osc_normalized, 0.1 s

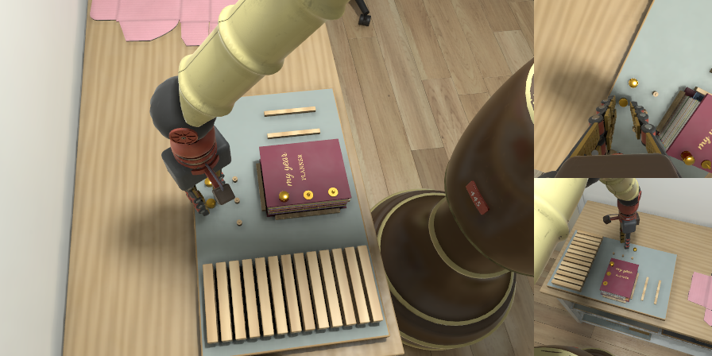R 669 -151 828, 0 0 -100, -95 -31 0, 26. Base. Camera 670 167 1555, -14 -40 -91, -95 30 1

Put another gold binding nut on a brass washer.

[0.002, -0.006, -0.035, 0.000, 0.000, 0.000, 0.60, 0.000, 0.000, 0.000]
